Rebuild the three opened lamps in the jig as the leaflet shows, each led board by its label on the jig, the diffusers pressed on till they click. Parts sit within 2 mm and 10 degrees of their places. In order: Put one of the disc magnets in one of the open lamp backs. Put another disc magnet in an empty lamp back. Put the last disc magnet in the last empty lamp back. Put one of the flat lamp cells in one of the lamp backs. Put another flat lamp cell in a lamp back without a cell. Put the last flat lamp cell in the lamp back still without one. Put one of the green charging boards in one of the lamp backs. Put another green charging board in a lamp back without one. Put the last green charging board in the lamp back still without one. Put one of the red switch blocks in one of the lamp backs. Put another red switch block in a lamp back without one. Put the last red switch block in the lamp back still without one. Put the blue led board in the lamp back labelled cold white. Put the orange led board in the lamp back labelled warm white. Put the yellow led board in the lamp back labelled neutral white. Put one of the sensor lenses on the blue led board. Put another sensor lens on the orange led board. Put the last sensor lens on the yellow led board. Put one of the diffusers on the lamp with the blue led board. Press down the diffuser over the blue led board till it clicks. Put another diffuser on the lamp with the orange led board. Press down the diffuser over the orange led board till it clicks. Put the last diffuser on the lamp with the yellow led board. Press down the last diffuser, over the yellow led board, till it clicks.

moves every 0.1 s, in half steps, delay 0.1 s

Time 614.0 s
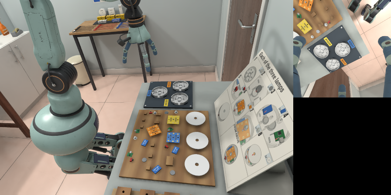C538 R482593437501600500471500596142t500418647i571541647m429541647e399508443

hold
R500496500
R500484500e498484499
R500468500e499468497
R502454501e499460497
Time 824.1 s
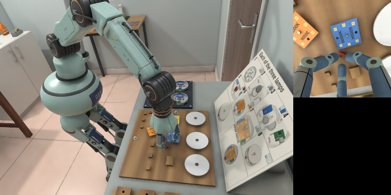C538 R498642365500600500553500415017t500484647i514508646m486508647e450532419

R501510503500496500500
R499512502500496500500
R500512500
R500512500
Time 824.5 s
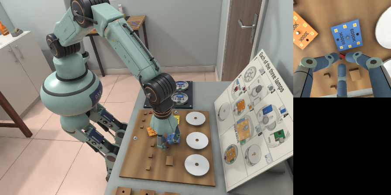C538 R498644366500600500555500416017t500484647i514508646m486508647e450532419

R500510500
R500508500
R500508500
R500506500
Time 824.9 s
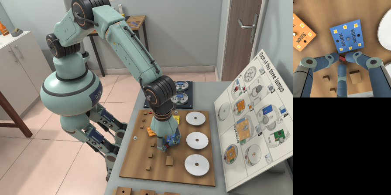C538 R498646365500600500555500416017t500484647i514508646m486508647e450534418

R500506500
R500506500
R500506500
R500500500
hold
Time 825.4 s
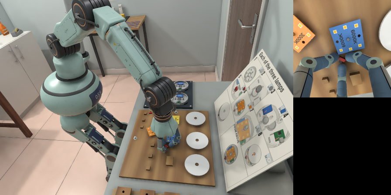C538 R498647365500600500555500416017t500484647i514508646m486508647e451535418

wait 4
Rt500501500i499500500m501500500
Rt500505500i496498500m505498500
hold
Rt500505500i496498500m505497500
R501502503t500505500i496498500m505497499
R501502503t500500499i496498500m501499499
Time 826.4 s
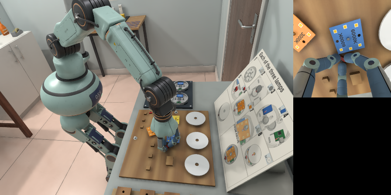C538 R498647365500600500555500416010t500488647i511506647m488507647e451534418

Rt500502499i499499499m504498498
Rt500505498i495497497m508495496
R500500500t500507497i494496496m509494495
hold
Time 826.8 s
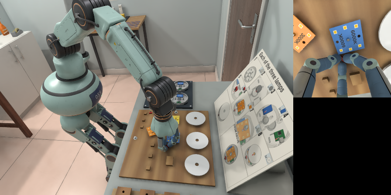C538 R498647366500600500555500416007t500489647i509505646m489507647e451534418

Ri495497497m507495496
Rt500504498i494497497m508496496
Rm508496496
hold
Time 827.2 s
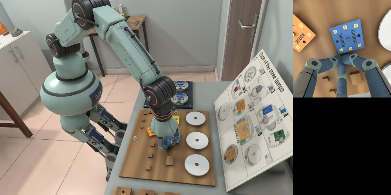C538 R498646365500600500555500417000t500493645i507504645m492505646e451534418

Rt500506497i491495495m510494494
R500498500i491495494m511494493
R493488495t500507497
R482474487t500505498i493496496m509495495
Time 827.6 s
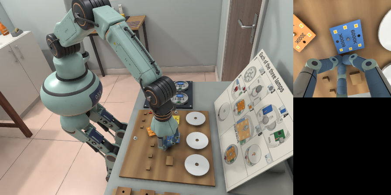C538 R498646366500600500555500417000t500493645i506504645m492504645e451534418

R477482483
R479508483t500506497
R485520488i492495495
hold
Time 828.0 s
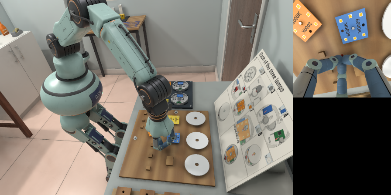C538 R493644362500600500555500416000t500493645i506504645m493504645e448532417

Rt500501500i499499500m502499499
Rt500504498i495497497m506497497
Rt500507496i491494494m510494494
R500502500t500508496i490494494m511494494
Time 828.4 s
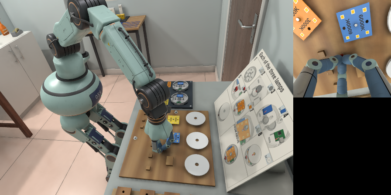C538 R493646362500600500555500416000t500493646i507504645m493504646e448533416

R500506500m511494493
R500506500
Rt500506497i492495495m509495495
Rt500503499i496497498m505497498
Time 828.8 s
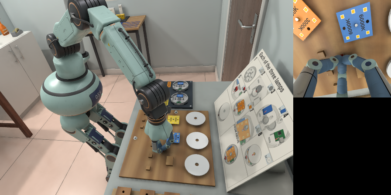C538 R493646362500600500555500416000t500493645i506504645m494503645e448533416

R500500500t500504498i495497497m506497497
Rt500506497i493496496m507496496
Rt500507496i492495495m509495494
Rt500508496i491495494m510495494
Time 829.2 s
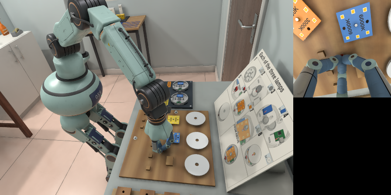C538 R493646362500600500555500416000t500493646i506504645m494503646e448533416

Ri490494494m511494494
Rt500490501i508505501m492505501
Ri508505502
hold
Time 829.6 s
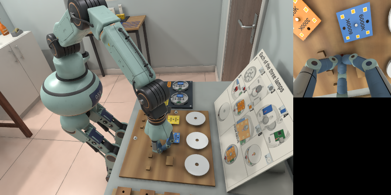C538 R493646362500600500555500416004t500489646i508505645m492505645e448533416

hold
R500496500
R500486500
R500478500
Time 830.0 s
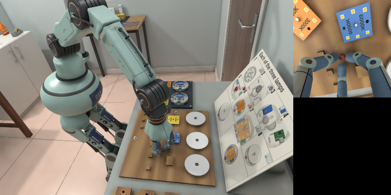C538 R493645362500600500555500416017t500483647i514508647m486508646e448533416

R500476500
R500480500
hold
R500498500
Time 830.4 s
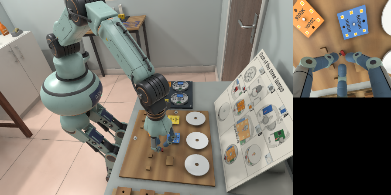C538 R493641362500600500555500416017t500483647i514508647m486508646e447530417

hold
hold
R500502500500472500500
R503502499500444500500
R503502499500436500500
